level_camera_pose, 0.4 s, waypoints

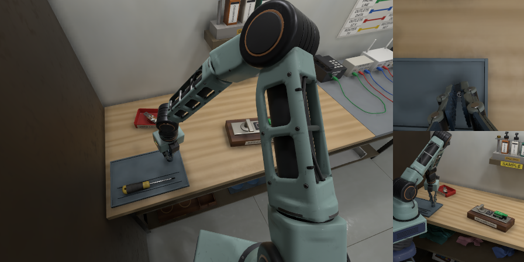R -115 687 432, -12 98 17, 85 1 53, 9. Base. Head 12 51. Camera 735, 0 78 63, 100 0 0
R471672358488598517585501553009 B500500500 E500500

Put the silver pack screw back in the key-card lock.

R471667358488598517585501553000 E499500
